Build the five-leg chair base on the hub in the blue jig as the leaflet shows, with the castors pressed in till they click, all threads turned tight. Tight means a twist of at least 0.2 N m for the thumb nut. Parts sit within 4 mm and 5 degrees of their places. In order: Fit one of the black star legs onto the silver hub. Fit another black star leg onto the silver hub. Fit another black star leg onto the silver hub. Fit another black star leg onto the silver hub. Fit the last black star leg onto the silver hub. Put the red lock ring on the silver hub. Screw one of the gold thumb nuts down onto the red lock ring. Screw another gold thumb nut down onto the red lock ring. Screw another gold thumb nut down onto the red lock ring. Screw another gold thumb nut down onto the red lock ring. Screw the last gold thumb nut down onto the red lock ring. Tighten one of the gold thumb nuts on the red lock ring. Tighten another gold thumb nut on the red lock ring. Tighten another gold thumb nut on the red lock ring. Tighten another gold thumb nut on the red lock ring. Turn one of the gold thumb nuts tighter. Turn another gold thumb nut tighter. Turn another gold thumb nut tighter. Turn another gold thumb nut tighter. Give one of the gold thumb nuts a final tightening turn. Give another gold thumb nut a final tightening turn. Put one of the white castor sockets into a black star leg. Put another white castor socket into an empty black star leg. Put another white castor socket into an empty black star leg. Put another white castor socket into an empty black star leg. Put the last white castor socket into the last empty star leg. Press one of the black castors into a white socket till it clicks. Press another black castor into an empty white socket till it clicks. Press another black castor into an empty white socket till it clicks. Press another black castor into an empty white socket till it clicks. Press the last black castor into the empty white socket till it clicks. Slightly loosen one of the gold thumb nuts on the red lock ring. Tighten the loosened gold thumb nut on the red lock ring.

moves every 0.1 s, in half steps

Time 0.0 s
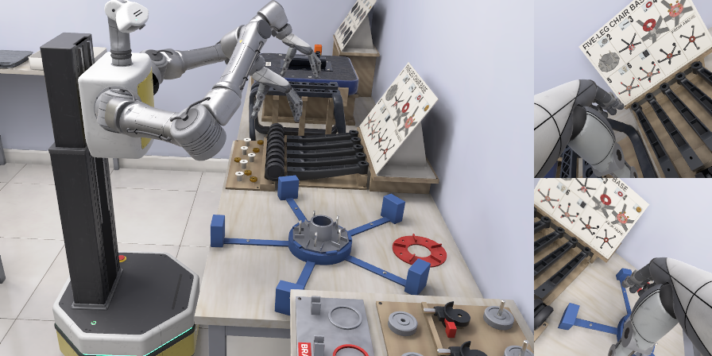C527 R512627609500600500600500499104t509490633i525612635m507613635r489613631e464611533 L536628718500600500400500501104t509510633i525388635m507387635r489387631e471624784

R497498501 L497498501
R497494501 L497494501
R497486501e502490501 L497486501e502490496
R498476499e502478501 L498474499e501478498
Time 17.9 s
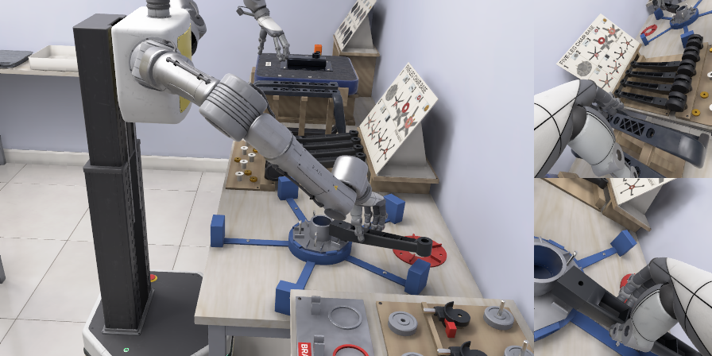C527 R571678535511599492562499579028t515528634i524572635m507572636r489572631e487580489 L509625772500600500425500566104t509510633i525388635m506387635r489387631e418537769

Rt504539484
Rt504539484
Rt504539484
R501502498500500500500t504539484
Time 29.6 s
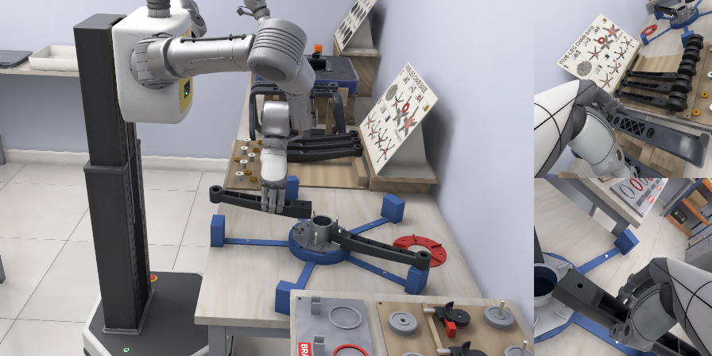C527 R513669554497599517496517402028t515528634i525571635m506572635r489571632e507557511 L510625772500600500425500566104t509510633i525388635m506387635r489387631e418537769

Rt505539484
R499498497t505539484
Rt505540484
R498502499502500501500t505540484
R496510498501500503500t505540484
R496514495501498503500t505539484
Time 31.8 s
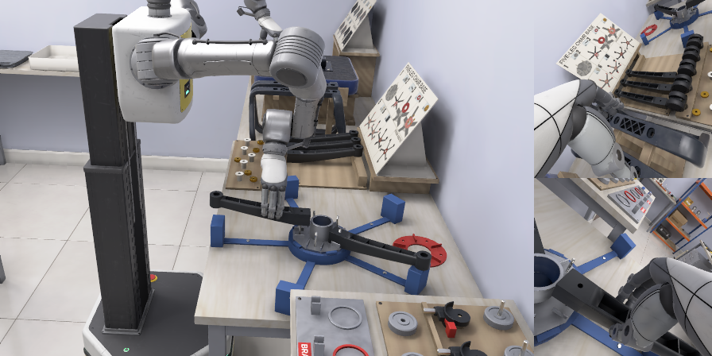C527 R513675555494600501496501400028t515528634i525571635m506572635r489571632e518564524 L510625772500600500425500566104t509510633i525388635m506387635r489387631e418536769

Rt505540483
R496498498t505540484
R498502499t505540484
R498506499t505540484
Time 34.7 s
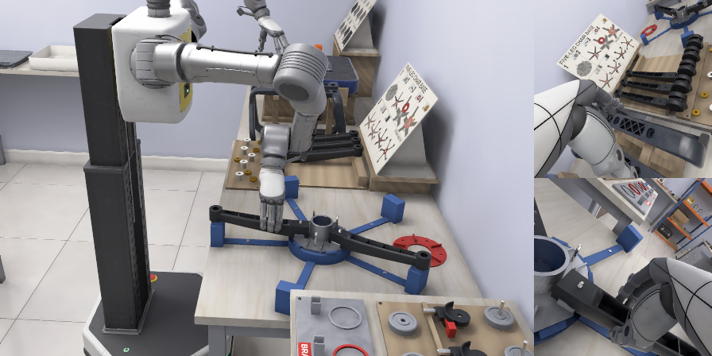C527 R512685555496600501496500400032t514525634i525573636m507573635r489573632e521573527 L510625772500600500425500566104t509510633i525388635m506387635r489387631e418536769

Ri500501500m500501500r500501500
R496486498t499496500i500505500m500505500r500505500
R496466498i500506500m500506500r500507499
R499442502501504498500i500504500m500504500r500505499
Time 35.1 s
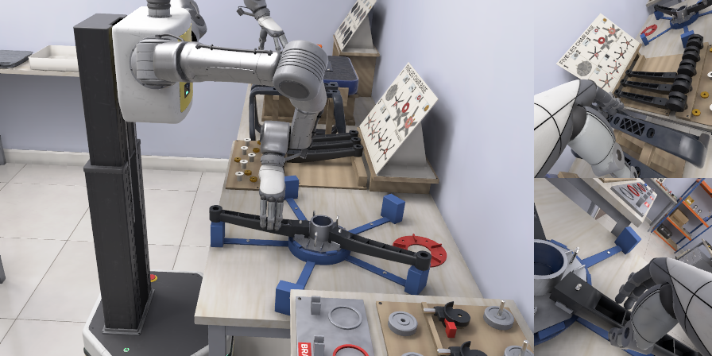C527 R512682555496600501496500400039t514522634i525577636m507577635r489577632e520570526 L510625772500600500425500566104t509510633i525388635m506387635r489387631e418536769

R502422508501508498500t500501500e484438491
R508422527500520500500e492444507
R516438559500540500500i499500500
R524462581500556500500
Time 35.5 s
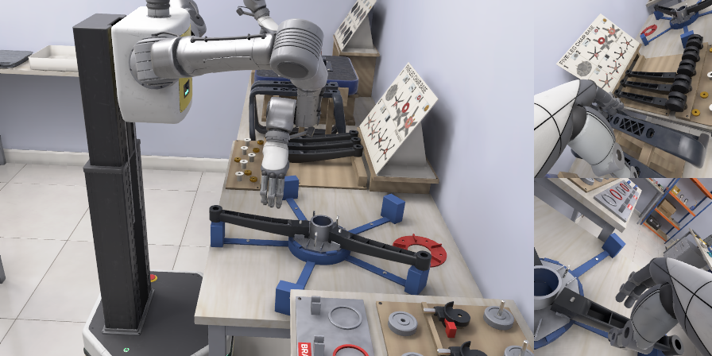C527 R514667562498600501480501402040t514523634i525579636m507579635r489579631e519560527 L509625772500600500425500566104t509510633i525388635m506387635r489387631e418537769

R527484592500566500500
R529498596502568501500
R528502598502568501500
R526500599501570498500e524534547
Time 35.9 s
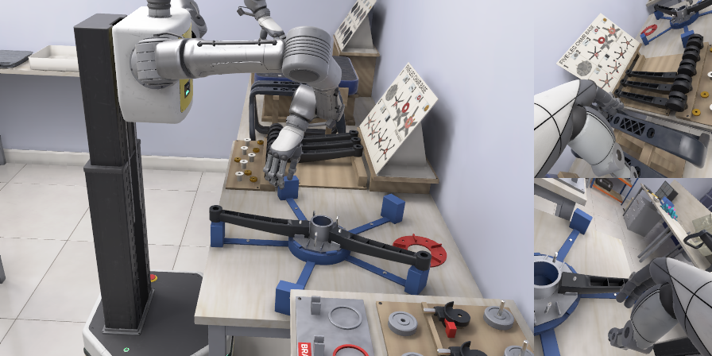C527 R521665583498600501436500423040t514523634i525579636m507579635r489579631e525566537 L510625772500600500425500566104t509510633i525388635m506387635r489387631e418536769

R526500599501570498500e521534546
R527500600503568499500e517530544
R528502598503568499500e515534540
R528500598501570498500
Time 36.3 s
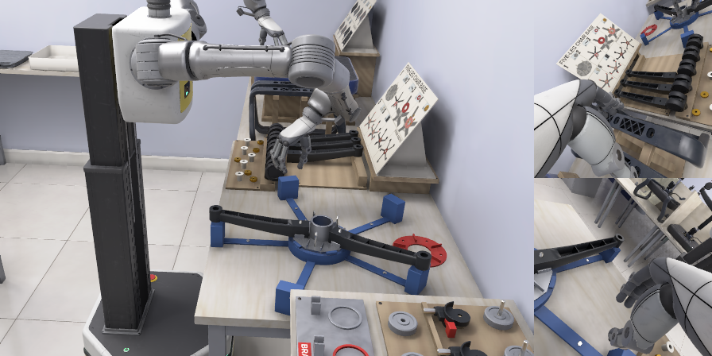C527 R527665604499600501407500464039t514523634i525579636m507579635r489579631e529572547 L510625772500600500425500566104t509510633i525388635m506387635r489387631e418537769

R527500597501570498500
R527500600504570497500
R527500600504570497500
R528500598503568499500
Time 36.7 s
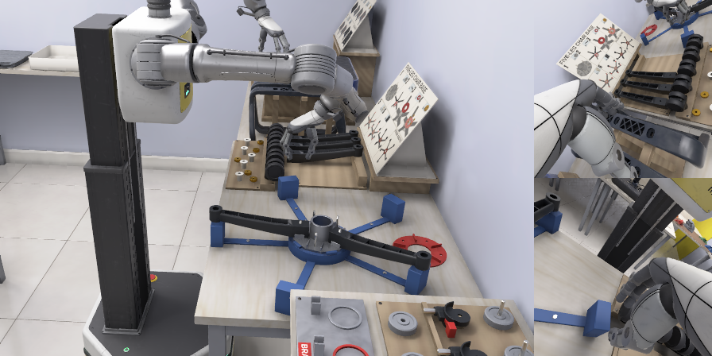C527 R533665625500600500401500515039t514523634i525579636m507579635r489579631e531578554 L510625772500600500425500566104t509510633i525388635m506387635r489387631e418536769

R527500600503568499500
R527500600501570498500
R528500598501570498500
R527500597503570499500
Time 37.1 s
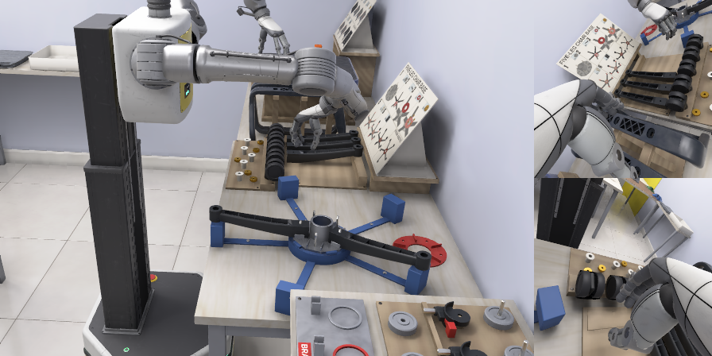C527 R539665647500600499421501561039t514523634i525579636m507579635r489579631e532582562 L510625772500600500425500566104t509510633i525388635m506387635r489387631e418536769

R527498597504570497500
R527498600504570497500
R527498600503570499500
R527506597503568499500
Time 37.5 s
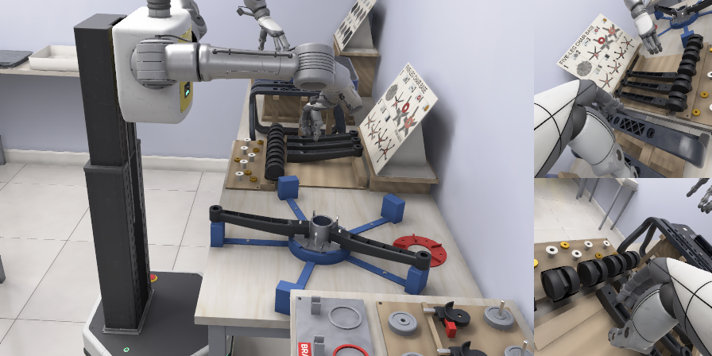C527 R545665665500600499456501590039t514523634i525579636m507579635r489579631e532580573 L510625772500600500425500566104t509510633i525388635m506387635r489387631e418536768

R525514591502564496500
R520530572502552496500
R511548550504536497500
R506552526504522497500
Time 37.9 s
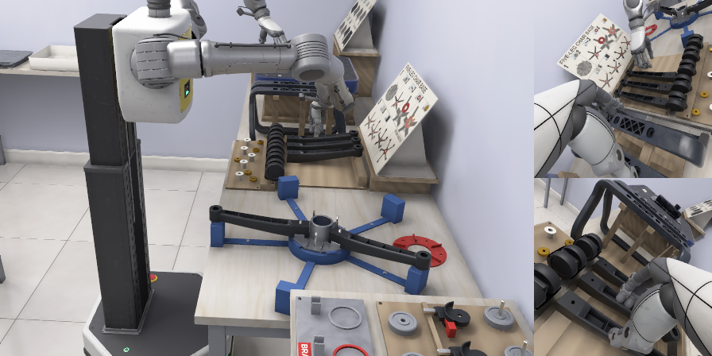C527 R550671684499600499498501600039t514523634i525579636m507579635r489579631e531580587 L509625772500600500425500566104t509510633i525388635m506387635r489387631e418536768

R502544508
R499528502
hold
hold
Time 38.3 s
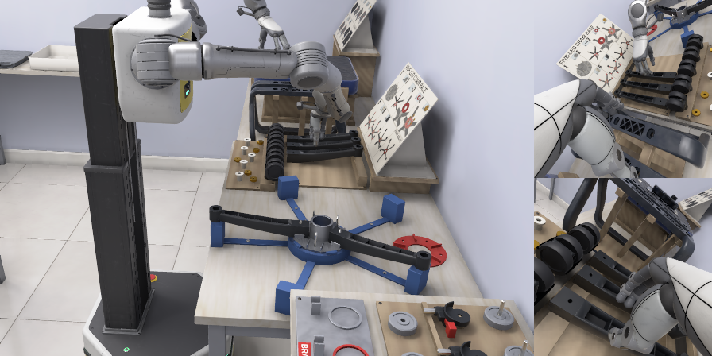C527 R551678686500600500503500600039t514523634i525579636m507579635r489579631e530585589 L510625772500600500425500566104t509510633i525388635m506387635r489387631e418536768

R496498498
hold
hold
hold
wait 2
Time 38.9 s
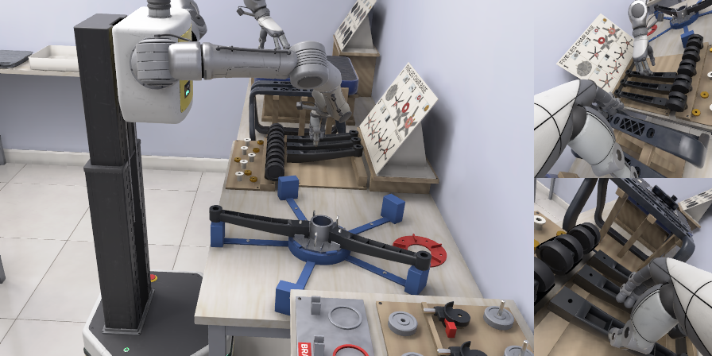C527 R551678686500600500503500600039t514523634i525579636m507579635r489579631e530585589 L510625772500600500425500566104t509510633i525388635m506387635r489387631e418536768

R497516496500502500500
R499536497
R498546499
R498546499
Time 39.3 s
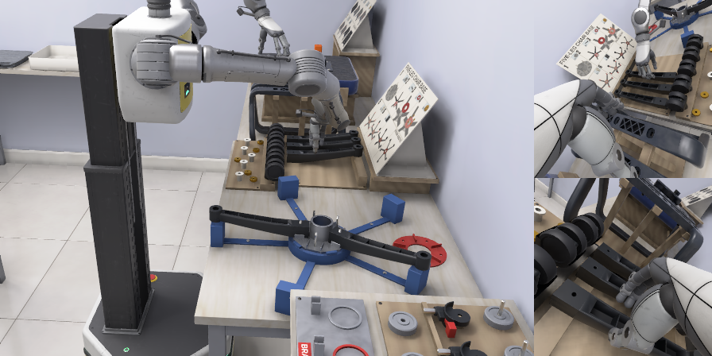C527 R551686686500600500503500600039t514523634i525579636m507579635r489579631e530590590 L510625772500600500425500566104t509510633i525388635m506387635r489387631e418536768

R496540498
R497530496
R499514497
R498504499
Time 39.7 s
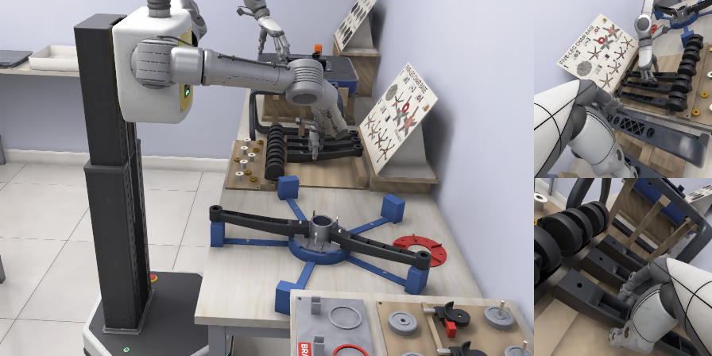C527 R551692686500600500503500600039t514523634i525579636m507579635r489579631e529597590 L510625772500600500425500566104t509510633i525388635m506387635r489387631e418536768

hold
hold
Rt500501500i500498500m499498500r500498500
Rt501504500i500495500m499495500r500495500
Ri500495500m500495500
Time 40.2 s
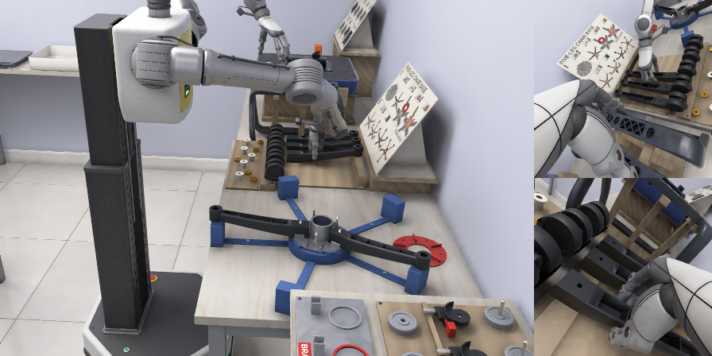C527 R551692686500600500503500600034t514525634i525576636m506576635r489576631e529597590 L510625772500600500425500566104t509510633i525388635m506387635r489387631e418536768

Rt501504500i500494500m500495500r500495500
Rt501503500i500497500m500498500r500495500
Rt500507499i500496499m500498499r500494500
Rt502523493i499488496m500494497r500497499
Rt504537486i498481493m500490496r500495498
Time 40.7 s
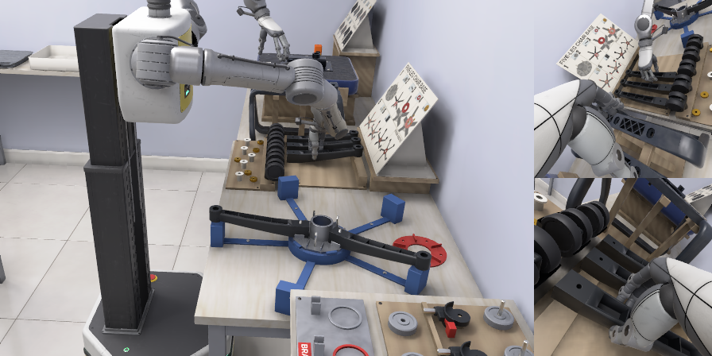C527 R551692686500600500503500600030t515527634i525572635m506573635r489572632e529597590 L510625772500600500425500566104t509510633i525388635m506387635r489387631e418536768

R497494496t504539484i498479493m500490496r500494498
R497474496t504539484i498478492m500488496r500494498
R498452499t504538484
R498426499t504538484m499488496
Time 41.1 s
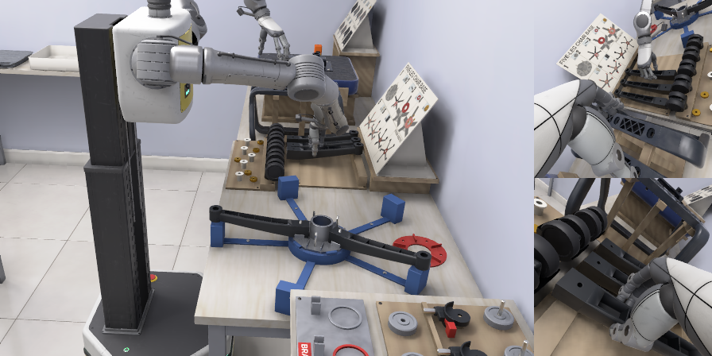C527 R551687686500600500503500600028t515528634i525572635m507573635r489572631e529592590 L510625772500600500425500566104t509510633i525388635m506387635r489387631e418536768

R499408497t504538484
R498398495500498500500t504538484
R498400487500492500500t504538484
R501420457498470499500t504538484
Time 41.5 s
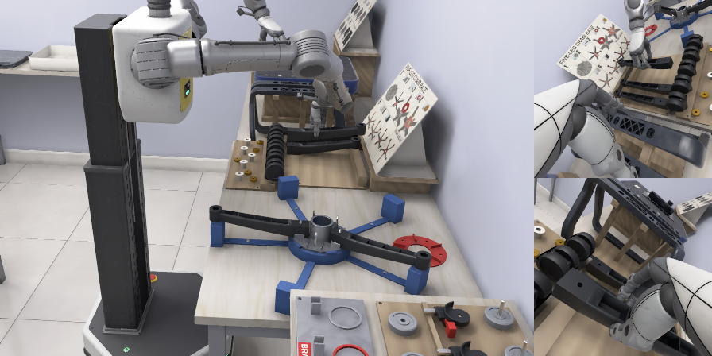C527 R551667685500600500501500600028t515529634i525572635m506573635r489572631e531575587 L510625772500600500425500566104t509510633i525388635m506387635r489387631e418536768

R504446427497446501500t504538484
R505472407497430501500t504538484
R505490400497426501500t504538484
R506498398496424498500t504538484
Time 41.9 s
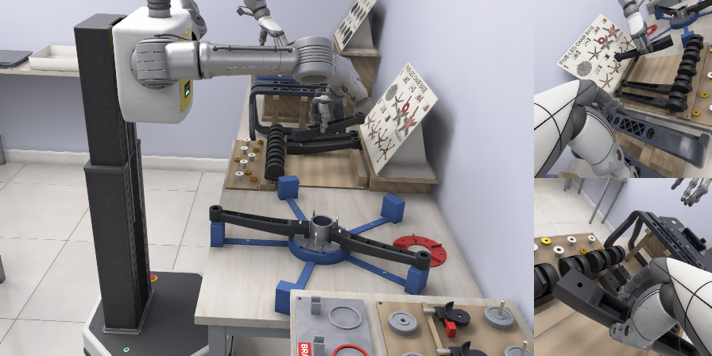C527 R552660667502600499456502590028t515528634i525572635m506572635r489572631e532578574 L510625772500600500425500566104t509510633i525388635m506387635r489387631e418536768

R505498400496422498500t504538484
R503500399496422498500t504538484
R502500396496422498500t504538484
R503500395496424498500t504538484
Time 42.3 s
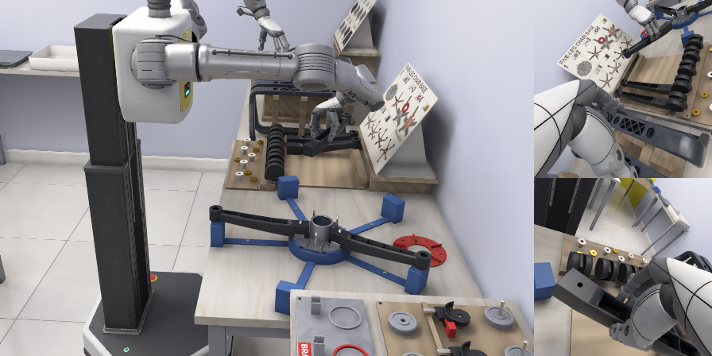C527 R554660646505600500414505552028t515528634i525572635m506572635r489572631e532580568 L509625772500600500425500566104t509510633i525388635m506387635r489387631e418536768

R505498395496424498500t504538484
R504498397496422498500t504538484
R501500398496422498500t504538484
R502500396498422499500t504538484e498476483
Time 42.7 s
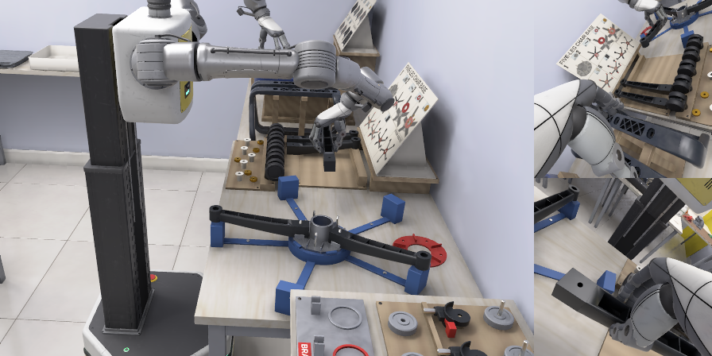C527 R555660624507600502400507497028t515528634i525572635m506572635r489572631e532577564 L510625772500600500425500566104t509510633i525388635m506387635r489387631e418536768

R505498395499424497500t504538484e496466477
R505498395499424497500t504538484
R503498395499422497500t504538484
R503498395501422498500t504538484
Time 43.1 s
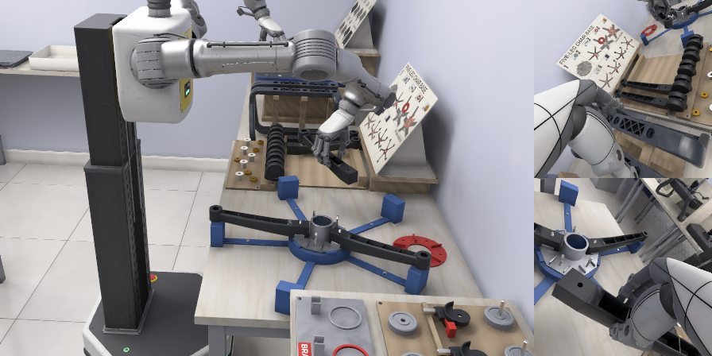C527 R557660603507599508418510444028t515528634i525572635m506572635r489572631e530569555 L510625772500600500425500566104t509510633i525388635m506387635r489387631e418536769

R505498395500424500500t504538484
R505498395500424500500t504538484
R505498395500422500500t504538484
R502498396500422500500t504538484
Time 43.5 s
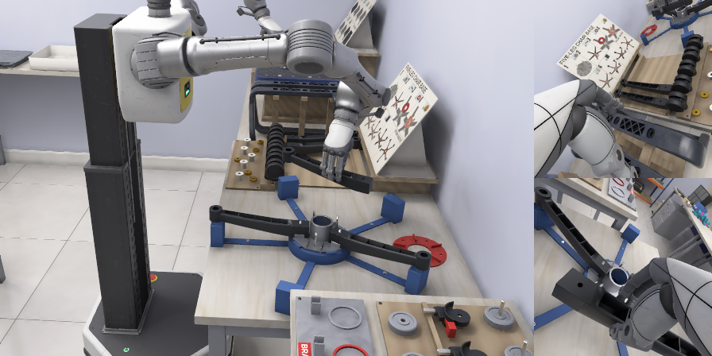C527 R558660581502599512461512409028t515529634i525572635m506572635r489572631e525561541 L510625772500600500425500566104t509510633i525388635m506387635r489387631e418536769

R498498396502424501500t504538484e461460426
R491498397502424501500t504538484
R481498398502422501500t504538484
R470498401502424501500t503538484
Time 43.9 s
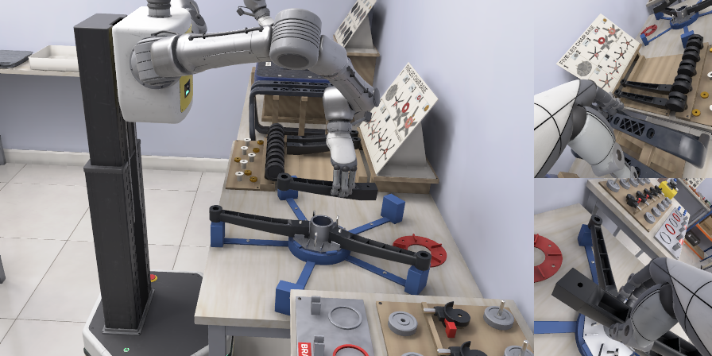C527 R557660560495599513517514402028t515528634i525572635m506572635r489572631e515554523 L510625772500600500425500566104t509510633i525388635m506387635r489387631e418536769

R461498401502424501500t503538484
R452498405502426501500t503538484
R444498407501426503500t503538484e396482406
R438498409501426503500t503538484e381496405
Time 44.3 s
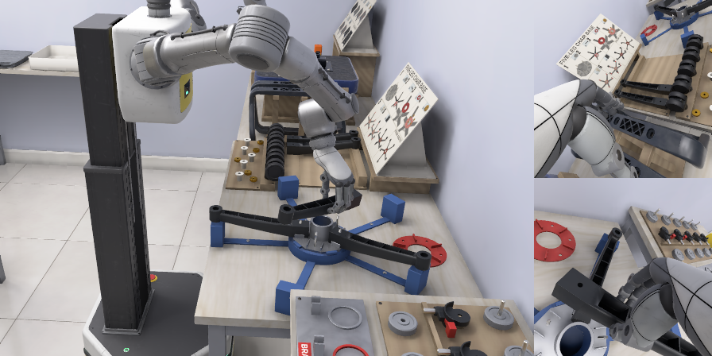C527 R547660539487599509567516427028t515528634i525572635m506572635r489572631e495549502 L510625772500600500425500566104t509510633i525388635m506387635r489387631e418537769

R439502416501430503500t503538484e375514408
R449520431501446503500t503538484m500489496e401526432
R464536448501460503500t503538484e438532459
R481540472500478500500t503538484e477528480
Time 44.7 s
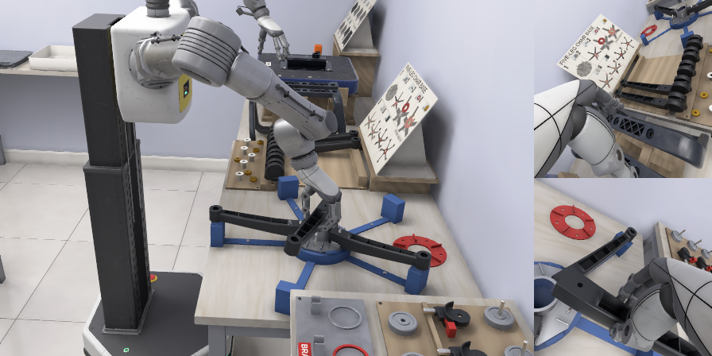C527 R536665524482598503591518462028t515528634i525572635m507573635r489572631e474554487 L509625771500600500425500566104t509510633i525388635m506387635r489387631e418537769

R492532489500492500500t503538484
R496516498t503538484
Rt503538484
Rt503538484
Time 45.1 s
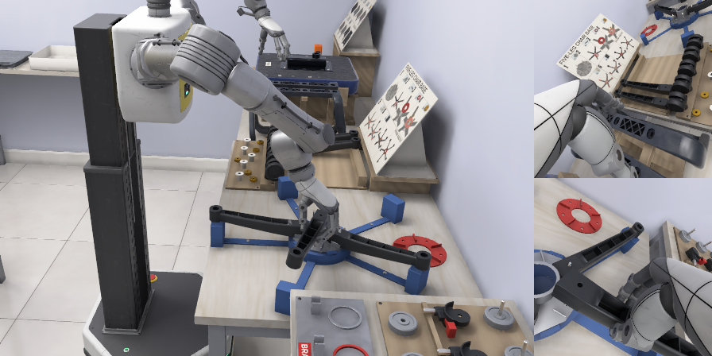C527 R536669523482598503592518465028t515528634i525572635m507573635r489572631e474556486 L510625772500600500425500566104t509510633i525388635m506387635r489387631e418536769

R498496499t503538484
Rt503538484
Rt503538484
R499498502t503538484
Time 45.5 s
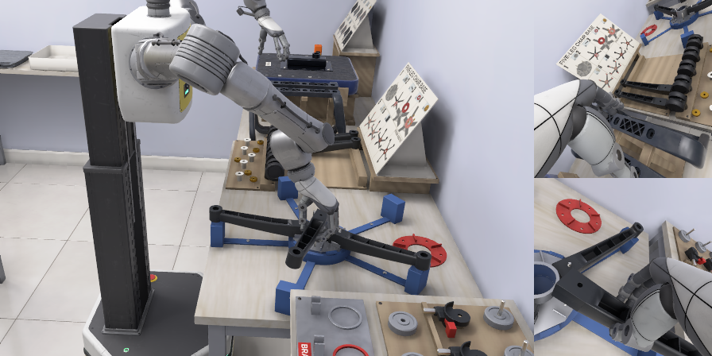C527 R536669523482598503592518465028t515528634i525572635m507573635r489572631e474556486 L510625772500600500425500566104t509510633i525388635m506387635r489387631e418536769

R499498502t503538484
Rt503538484
Rt503538484
Rt503538484
Rt503538484
R498502499t503538484
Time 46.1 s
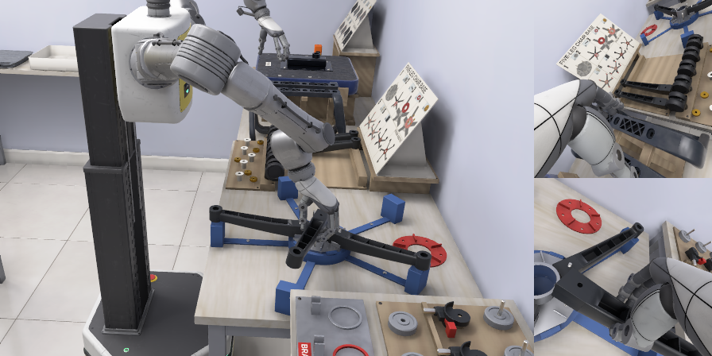C527 R536669523482598503592518465028t515528634i525572635m507573635r489572631e474556486 L510625772500600500425500566104t509510633i525388635m506387635r489387631e418536769

R500510500t503538484
R500514500497498501500t503538484
R500514500t503538484
R498512499t503538484
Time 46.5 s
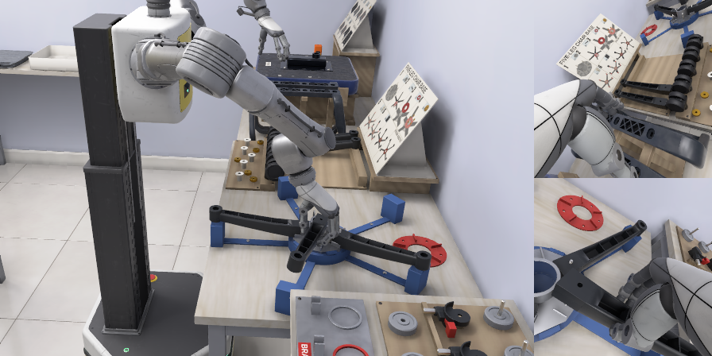C527 R536673523482598502592518466028t515528634i525572635m507573635r489572631e477558487 L510625772500600500425500566104t509510633i525388635m506387635r489387631e418536769

R497508501t503538484
Rt503538484
R496500500t503538484r500493498
R496500500t503538484
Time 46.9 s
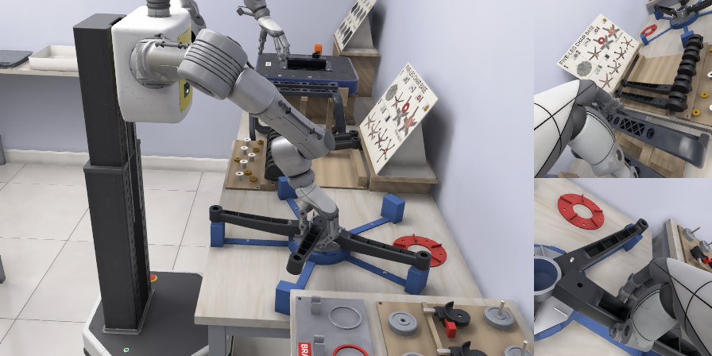C527 R536674523482598502592518466028t515528634i525572635m507573635r489572631e477558487 L510625772500600500425500566104t509510633i525388635m506387635r489387631e418536769

R496500500t503538484
R497500501t503538484
R495500502t503538484
R493502501497500496500t503538484
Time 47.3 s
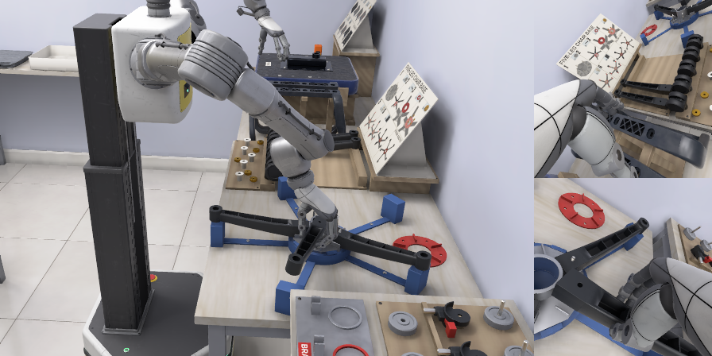C527 R535675523482598502592518466028t515528634i525572635m507573635r489572631e477559487 L510625772500600500425500566104t509510633i525388635m506387635r489387631e418536769

R493502501494500490500t503538484
R490500501492500482500t503538484
R487500502492500477500t503538484
R489500503493500480500t503538484
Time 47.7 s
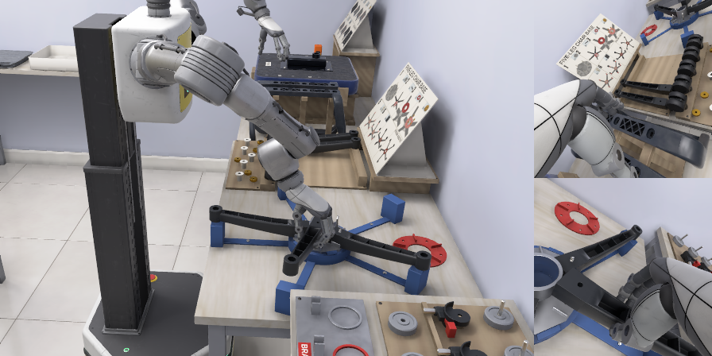C527 R534675524495600497594503465028t515528634i525572635m507573635r489572631e476561485 L510625772500600500425500566104t509510633i525388635m506387635r489387631e418536769

R495500502497500489500t503538484
Rt503538484
Rt503538484
Rt503538484
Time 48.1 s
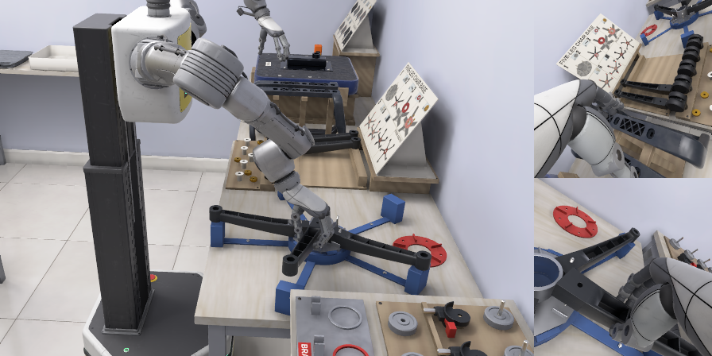C527 R534676524498600496594500465028t515528634i525572635m507572635r489572631e476562485 L510625772500600500425500566104t509510633i525388635m506387635r489387631e418536769

Rt503538484
Rt503538484
R496496500t503538484
Rt503538484
Rt503538484
Rt503538484
Rt503538484m499489497
R498498499t503538484
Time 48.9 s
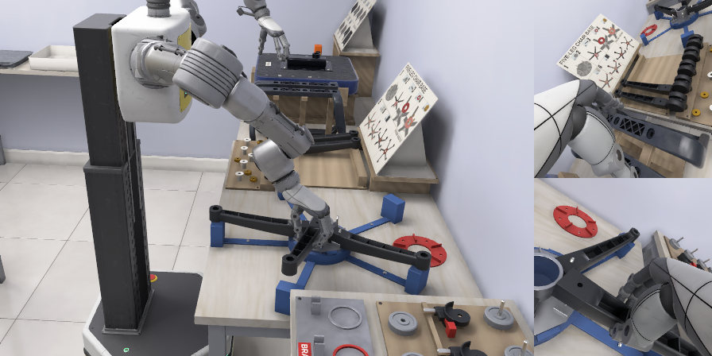C527 R534675524498600496594501465028t515528634i525572635m506572635r489572631e475562485 L510625772500600500425500566104t509510633i525388635m506387635r489387631e418536769

R498502499t503538484
R498508499t503538484m500489496
R498510499t503538484
R498510499t503538484
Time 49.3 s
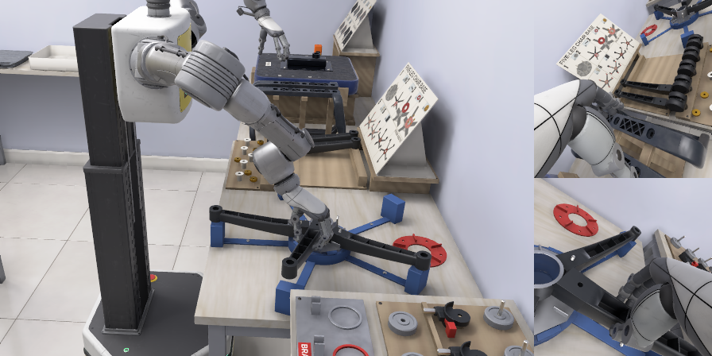C527 R534677524498600496594501465028t515528634i525572635m507572635r489572631e476563485 L510625772500600500425500566104t509510633i525388635m506387635r489387631e418536769

R498506499t503538484
R498500499501500498500t503538484
Rt503538484
R497498501500500500500t503538484
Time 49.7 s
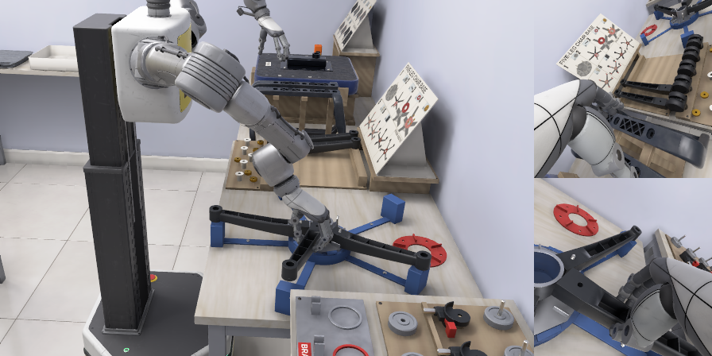C527 R534678524499600497594500465028t515528634i525572635m507572635r489572631e476564485 L510625772500600500425500566104t509510633i525388635m506387635r489387631e418536769

Rt503538484
R498504499t503538484
R498510499t503538484
R498514499t503538484
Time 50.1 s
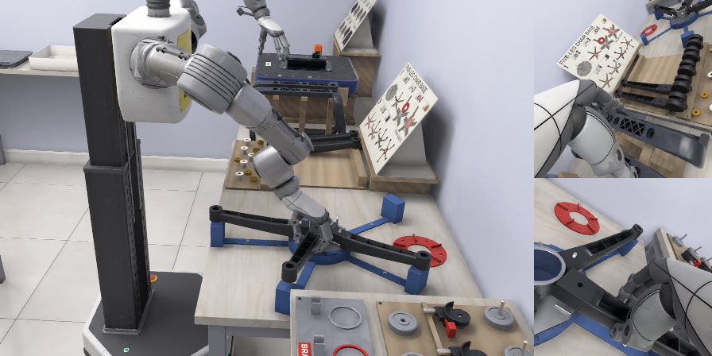C527 R534680524498600497594500465028t515528634i525572635m507572635r489572631e477565485 L510625772500600500425500566104t509510633i525388635m506387635r489387631e418536769

R496516498t503538484
R496516498t503538484
R498516499t503538484e513508505
R498516499501500498500t503538484e511508504
